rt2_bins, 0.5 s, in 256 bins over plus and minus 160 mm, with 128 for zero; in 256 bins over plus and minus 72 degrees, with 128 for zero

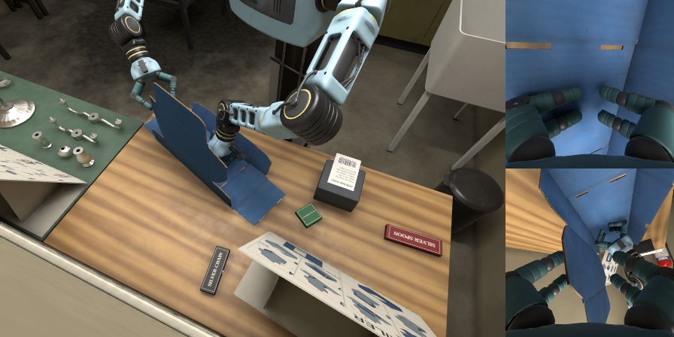R 397 -142 175, 18 72 -68, -94 34 11, 57, tips 19 -36 119, 19 37 119, -19 37 119, -19 -37 119. L 381 46 2, 40 -4 -92, 92 3 40, 18, tips 19 18 109, 19 -16 108, -19 -18 109, -19 18 109. Base. Camera 662 478 776, -40 -37 -84, -69 73 0

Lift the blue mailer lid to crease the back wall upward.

0 186 135 128 136 145 99 127 128 128 128 128 128 128 128 128 128 128 128 128 128 128 128 128 128 128 170 128 128 128 128 126 128 128 127 128 128 128 128 128 128 128
